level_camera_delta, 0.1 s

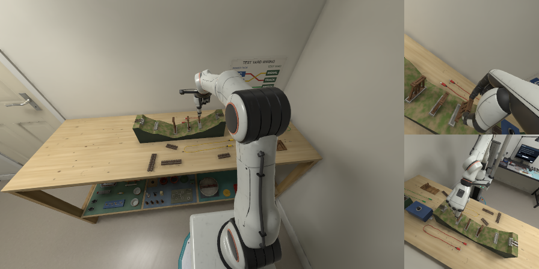R -21 532 732, 1 100 -1, -11 1 99, 23, tips 22 37 177, 22 97 178, 9 64 88, -14 61 79, -31 59 72. Base. Camera 726, 0 72 70, 100 0 0

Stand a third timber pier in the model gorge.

R501523500501500501485t501510498i501490498m500499501r500500500l501500500
